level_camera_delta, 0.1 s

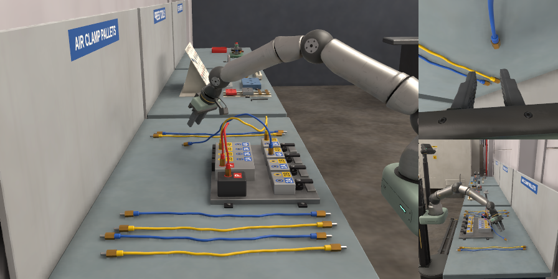R -63 453 1669, -42 81 40, -68 1 -73, 32. Base. Camera 552, -1 30 95, 100 2 0

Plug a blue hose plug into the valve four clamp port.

R487517496504489506500 B500500500
